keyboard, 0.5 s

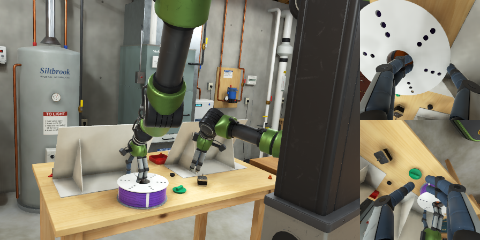R 90 377 1130, -21 95 23, -17 19 -97, 22, tips 0 -20 145, 12 19 147, -12 19 146. L -141 446 1138, 4 100 -5, -67 6 74, 69, tips 0 64 145, 12 -23 150, -12 -22 150. Base. Camera 1379, 1 17 98, 100 -7 0

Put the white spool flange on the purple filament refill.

R> x1 L> z5 thumb 0 7 2 index 0 -15 2 middle 0 -14 2
